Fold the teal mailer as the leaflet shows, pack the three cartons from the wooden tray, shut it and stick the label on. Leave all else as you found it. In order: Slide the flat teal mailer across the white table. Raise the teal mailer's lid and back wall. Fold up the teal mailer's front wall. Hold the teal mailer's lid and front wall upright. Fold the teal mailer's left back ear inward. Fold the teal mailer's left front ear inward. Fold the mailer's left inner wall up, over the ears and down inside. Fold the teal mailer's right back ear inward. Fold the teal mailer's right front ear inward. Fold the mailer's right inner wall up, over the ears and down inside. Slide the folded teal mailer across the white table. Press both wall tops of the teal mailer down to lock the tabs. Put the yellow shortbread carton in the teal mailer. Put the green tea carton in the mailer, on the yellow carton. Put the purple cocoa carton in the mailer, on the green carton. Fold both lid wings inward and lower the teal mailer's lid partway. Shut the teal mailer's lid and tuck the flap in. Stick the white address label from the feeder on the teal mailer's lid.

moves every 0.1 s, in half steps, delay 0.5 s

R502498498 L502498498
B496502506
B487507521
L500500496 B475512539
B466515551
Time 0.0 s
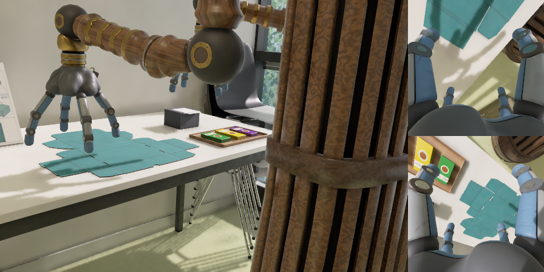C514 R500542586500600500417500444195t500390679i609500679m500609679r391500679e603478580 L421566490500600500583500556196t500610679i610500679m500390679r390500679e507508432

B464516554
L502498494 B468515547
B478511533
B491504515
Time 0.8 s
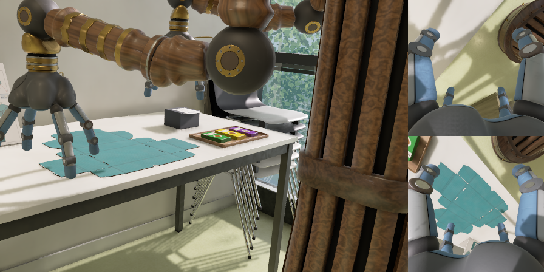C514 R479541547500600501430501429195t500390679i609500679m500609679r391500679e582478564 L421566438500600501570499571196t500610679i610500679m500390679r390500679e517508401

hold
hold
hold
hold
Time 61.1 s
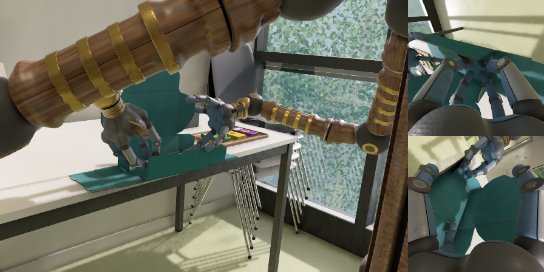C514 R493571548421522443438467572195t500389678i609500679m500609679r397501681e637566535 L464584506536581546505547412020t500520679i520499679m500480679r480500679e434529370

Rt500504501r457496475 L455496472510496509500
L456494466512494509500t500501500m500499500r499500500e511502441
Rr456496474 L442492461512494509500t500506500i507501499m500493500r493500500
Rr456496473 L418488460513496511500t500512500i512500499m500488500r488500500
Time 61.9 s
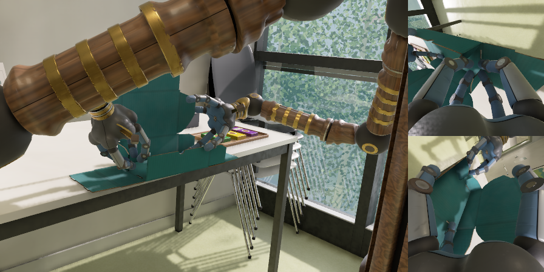C514 R493570547421522442438467571195t500392679i609500679m500609679r395501680e637566535 L453583499528579554504555417022t500521679i521501679m500480679r480500679e438530356

R498516504 L516478453529486485500t500517500i518500500m500481500r482500500e586562422
R498516506 L520478453531488482500t500517500i518500500m500482500r482500500e595564427
Rr455497472 L520478453531490480500t500514500i515500500m500485500r485500500
R496516506 L518480455529490479500
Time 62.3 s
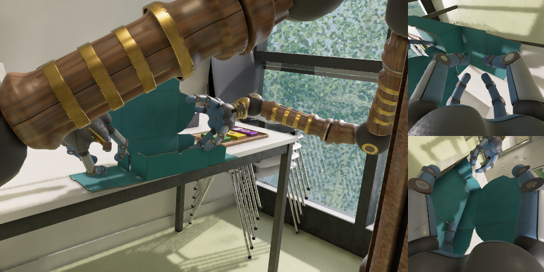C514 R492570547421522442438467571195t500392679i609500679m500609679r394500680e637566536 L436580490521574564505565424059t500540679i539500679m500462679r461500679e445533341

Rt500501501 L513484469519494485500
L506494490508498494500
Rr454498472 L502500500
Rr454499472
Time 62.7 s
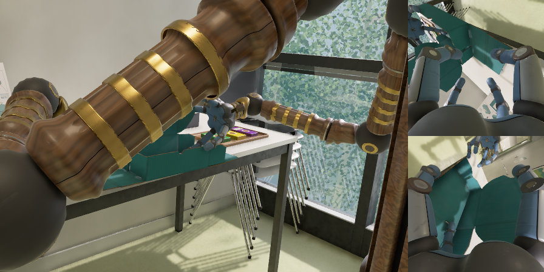C514 R492570548421522442439467571195t500392679i609500679m500609679r394499680e637565536 L439574480521555581519579442104t500562679i561500679m500439679r439500679e466547326

hold
L500524502
L496556502500502500500
Rt500502500r454500471 L496570502
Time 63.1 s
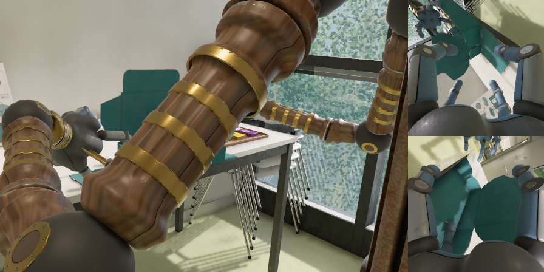C514 R492570548421522443438467572195t500391679i609500679m500609679r395499680e637565536 L441571475522542588529583453116t500568679i567500679m500432679r433500679e475552322

L498566502e513518511
L494544510e497508514
Rr454500472 L483516523e481502525
Rm500499501r454500473 L475500531
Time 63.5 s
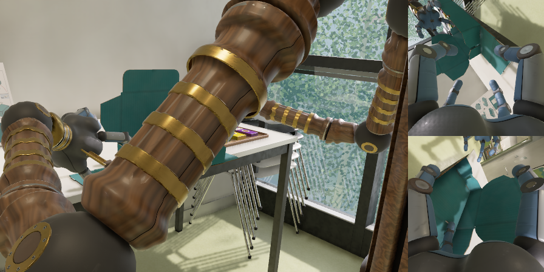C514 R492570548421522442438467572195t500391679i609500679m500609679r395499680e637565536 L441575475522543588528583452116t500568679i567500679m500432679r432500679e477554324

L475498531
Rr455500474 L483500521
L494500508500500502500
Rt500501501
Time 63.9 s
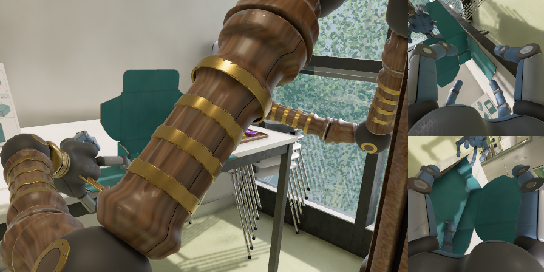C514 R492570548421522442438467572195t500392679i609500679m500609679r395499679e637565536 L439587476523542588528583453116t500568679i567500679m500432679r432500679e477557328

hold
Rr455500472
Rm499500499 L500498502
Rr454500472 L496484504496504490500
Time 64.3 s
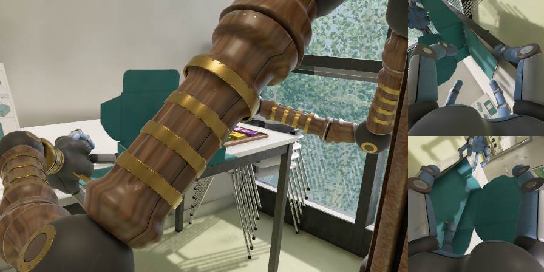C514 R492570548421522443438468572195t500392679i609500679m500609679r395499680e637565536 L434587482523543587528583452116t500568679i567500679m500432679r432500679e473557332

Rr454500472 L490464506491508478500t500499500i499500500m500501500r501500500
R498516504500500500500 L487454513489508473500t500497500i496500500m500504500r504500500
L487452521487506471500t500492499i490500499m500510499r510500499
Rm501500500 L499454528487512475500t500485497i479500496m500521496r521500496e434458541
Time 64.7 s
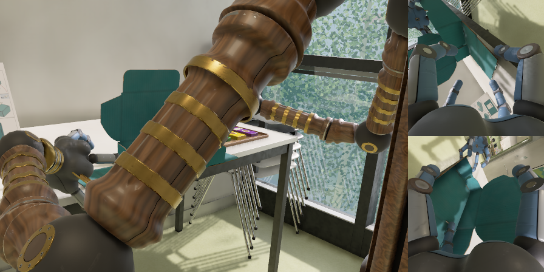C514 R492570548421523442438468572195t500391679i609500679m500608679r395500680e637565536 L434587482523543588528583452116t500568679i567500679m500432679r432500679e473557332

L512458531489520483500t500478494i470500492m500530492r530500492e434458549
Rt500501500m501500500 L522462535493524488500e441462557
L530464537496528490500t500505503i508500504m500492504r492500504
R500516504 L532468534499526486500t500509505
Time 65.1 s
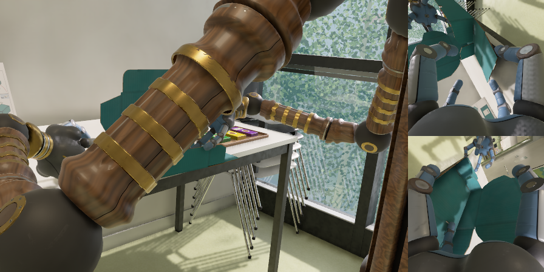C514 R492570548422523442438468572195t500391679i609500679m499608679r394500680e637565536 L432578484536544583540573444110t500565679i563500678m500436679r436500678e461550337

L530474533505520478500t500509505i511500506m500489506r489500506
L532478530515512475500t500497500i495500500m500506500r505500500
Rm500501501 L538482530523502477500t500493498i489500498m500511498r511500498
L542482530527496481500t500492497i490500497m500510497r510500497e545558516
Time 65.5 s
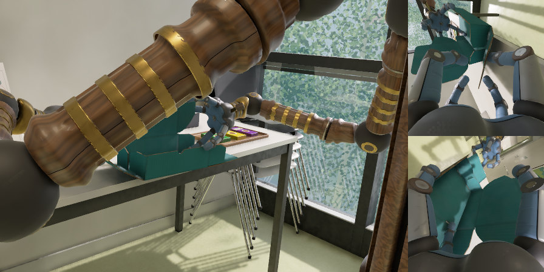C514 R492570548421523442438468572195t500391679i609500679m500609679r394500680e637565536 L436570491555544572537564433068t500548675i539500673m500460673r461500673e447541349

L542482530529496481500t500493498i493500498m500507498r507500498e549558516
Rm500499500r454498472 L542486530529496481500t500499501i507500502m500493502r493500502e553562525
Rm500498500 L544494532527498481500e556562533
L531512525521506483500t500502502e532538544
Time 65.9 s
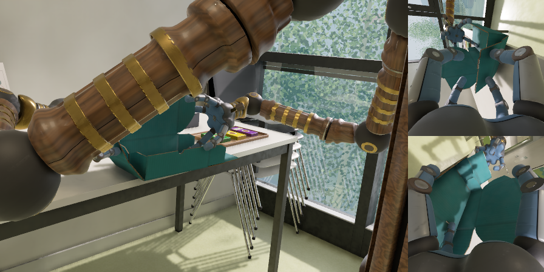C514 R492570548421523442438468572195t500391679i609500679m500609679r394501680e637565536 L443564497567526569540565435079t500553679i546500678m500454678r454500678e448547359

R498516506 L509534514511518487500t500501502
R498516506 L494544502504516494500
L492548496500508500500t500504502
L496548496492502508500t500506502
